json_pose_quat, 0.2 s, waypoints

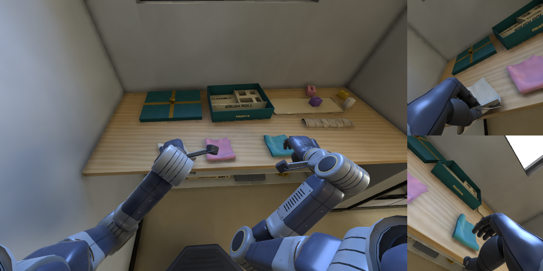R 418 -337 948, 24 -19 -95, 96 -7 26, 50, tips 15 14 125, 21 79 125, 4 80 125, -13 79 122, -27 82 109. L 425 61 940, 13 -3 -99, -96 -27 -12, 0, tips 13 -38 125, 18 -52 126, 4 -51 126, -12 -47 122, -28 -49 109. Base. Camera 112 -4 1415, 67 -4 -74, -5 -100 0
{"right": {"position": [0.418, -0.337, 0.948], "rotation": [0.156, 0.730, 0.665, 0.026], "gripper": 0.050, "thumb": [0.015, 0.014, 0.125], "index": [0.021, 0.079, 0.125], "middle": [0.004, 0.080, 0.125], "ring": [-0.013, 0.079, 0.122], "little": [-0.027, 0.082, 0.109]}, "left": {"position": [0.425, 0.061, 0.940], "rotation": [0.027, -0.793, 0.605, -0.060], "gripper": 0.000, "thumb": [0.013, -0.038, 0.125], "index": [0.018, -0.052, 0.126], "middle": [0.004, -0.051, 0.126], "ring": [-0.012, -0.047, 0.122], "little": [-0.028, -0.049, 0.109]}, "base": [0.000, 0.000, 0.000]}

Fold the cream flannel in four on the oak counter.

{"right": {"little": [-0.027, 0.081, 0.109]}, "left": {"position": [0.426, 0.060, 0.948], "rotation": [0.003, -0.795, 0.605, -0.049], "gripper": 0.001, "thumb": [0.017, -0.065, 0.114], "index": [0.019, -0.037, 0.120], "middle": [0.004, -0.043, 0.122], "little": [-0.028, -0.050, 0.109]}}
